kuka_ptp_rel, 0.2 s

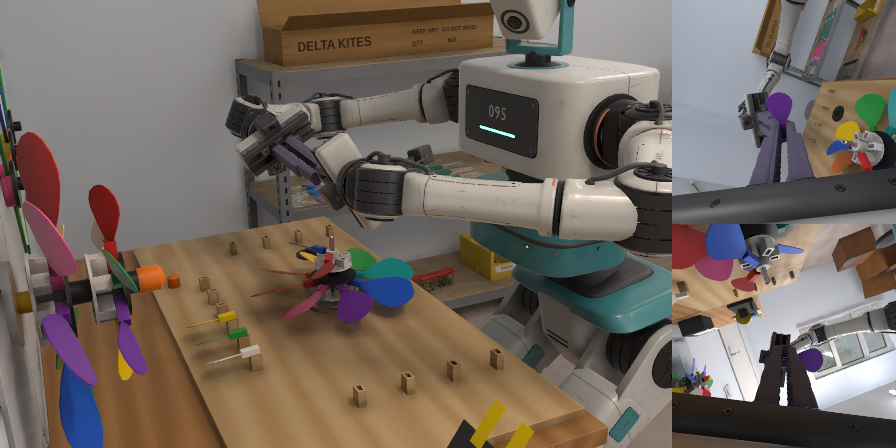R joints 75 46 -68 91 -30 60 -42, 470 -17 232, -14 97 -20, -89 -4 46, 8. L joints 88 48 -86 92 -14 56 38, 466 15 239, -14 -98 -16, -46 21 -86, 9. Torso joints 213. Base. Camera 884 1029 533, -37 -87 -33, -91 40 -4

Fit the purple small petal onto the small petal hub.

R: GRIP(22.1)
L: GRIP(7.8)
